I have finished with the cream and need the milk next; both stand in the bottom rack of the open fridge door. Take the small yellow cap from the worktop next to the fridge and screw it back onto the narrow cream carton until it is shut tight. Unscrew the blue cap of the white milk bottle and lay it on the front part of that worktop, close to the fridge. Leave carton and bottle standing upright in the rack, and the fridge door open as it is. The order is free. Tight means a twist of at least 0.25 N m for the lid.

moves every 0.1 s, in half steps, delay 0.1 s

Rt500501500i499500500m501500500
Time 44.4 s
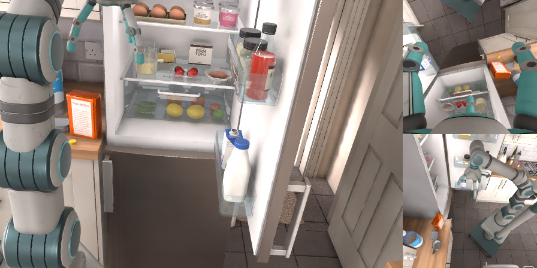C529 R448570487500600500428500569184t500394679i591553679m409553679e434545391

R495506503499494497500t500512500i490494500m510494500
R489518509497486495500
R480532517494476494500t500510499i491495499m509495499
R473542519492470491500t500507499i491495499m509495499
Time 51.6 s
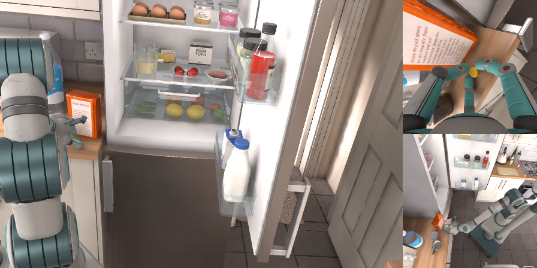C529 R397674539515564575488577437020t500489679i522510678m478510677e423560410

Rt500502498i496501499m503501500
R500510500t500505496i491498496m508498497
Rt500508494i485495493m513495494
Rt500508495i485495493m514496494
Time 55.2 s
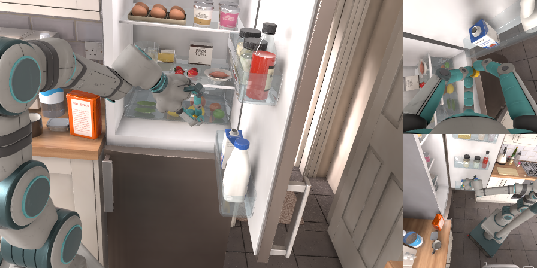C529 R509621503562565545448576462011t500498675i520507677m479508677e431548372

R554500500
R537500501
R520500502t499500500
R506498500m516498492
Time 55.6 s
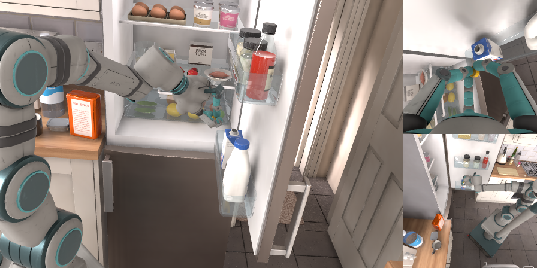C529 R521621503562564544447576463011t500498675i520507677m479508677e432548377

hold
hold
R519502500
R538506499i483498492
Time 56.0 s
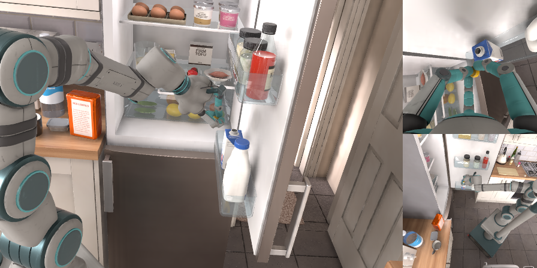C529 R522621503563564544448577463011t500498675i520507677m480508677e432548378

R544510499
R542510499
R540510498
R539514497
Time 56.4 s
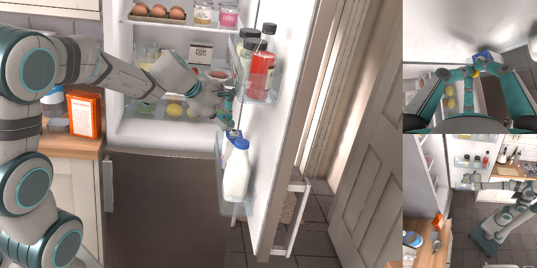C529 R531623503563564544448577463011t500498675i520507677m479508677e434548382

R525514500
R510516501
R502512501
R501510498t500499500
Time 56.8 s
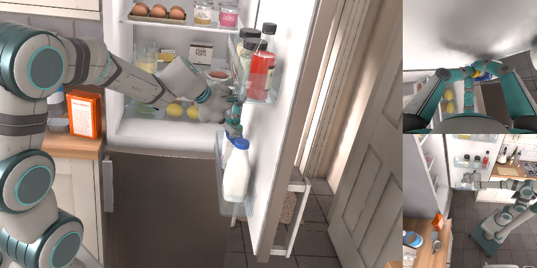C529 R537626503563564544448577463011t500498675i520507677m479508677e436548386

R501508498
R500508500
R500508500
R500508500
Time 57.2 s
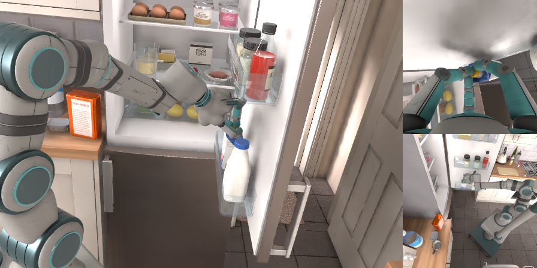C529 R537628503563564544448577463011t500497675i520507677m480508676e436548386

R500510500
R500510500
Rm515501494
hold
